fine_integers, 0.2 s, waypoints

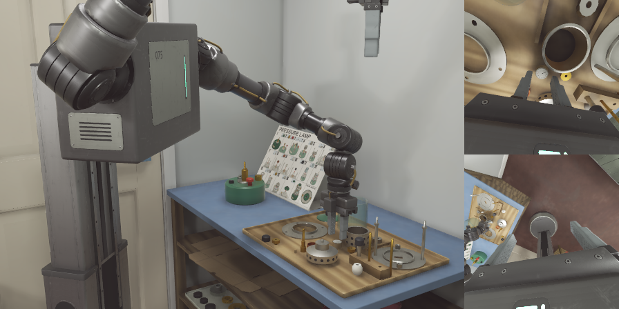R 555 -102 608, 0 0 -100, 0 -100 0, 110. L 464 424 50, 0 0 -100, 75 -66 0, 37. Base. Camera 580 -1041 639, -28 93 -23, 96 28 -2
55471,-10250,60754,31411,7,-3,11000,46354,42427,5009,28624,12885,-94,3743,0,0,0

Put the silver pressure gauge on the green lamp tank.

55502,-10269,60734,31417,7,-8,11000,46464,42415,4387,28621,12888,-86,3743,-3,1,-1
